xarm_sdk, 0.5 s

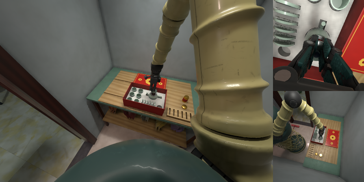R 648 -301 159, 0 0 -100, 85 -53 0, 13. Base. Head -14 47. Camera 128 -20 733, 67 -17 -73, -25 -97 0
arm.set_servo_cartesian([648.2, -301.0, 159.2, 179.9, -0.1, 57.9])
arm.set_gripper_position(102)
base.move(0.0, 0.0, 0.0)
head.move(-14.3, 46.6)

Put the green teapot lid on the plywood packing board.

arm.set_servo_cartesian([646.2, -323.3, 162.8, 179.9, 0.0, 57.9])
arm.set_gripper_position(3)
head.move(-14.1, 46.6)
